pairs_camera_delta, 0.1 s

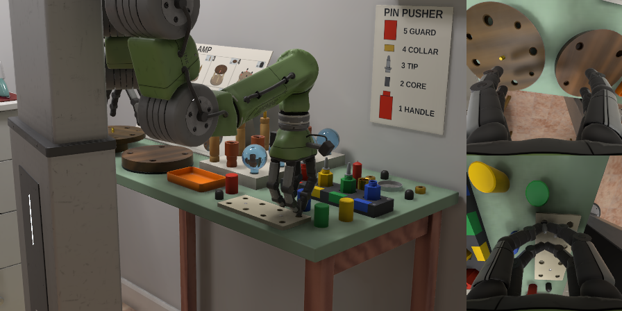R 115 91 1293, 0 97 25, -68 19 -71, 3, tips 18 -9 147, 18 11 148, -18 6 145, -18 -6 146. L -283 -103 1740, 0 97 25, 77 16 -62, 126, tips 18 74 147, 18 -74 147, -18 -74 147, -18 74 147. Base. Camera 448, 0 -97 -25

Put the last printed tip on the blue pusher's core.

R: position x=+15 y=-16 z=+2 grip=-3 thumb thumb_x=+0 thumb_y=+11 thumb_z=-5 index index_x=+0 index_y=-17 index_z=-7 middle middle_x=+0 middle_y=-11 middle_z=-5 ring ring_x=+0 ring_y=+12 ring_z=-5 | L: position x=+0 y=+0 z=+0
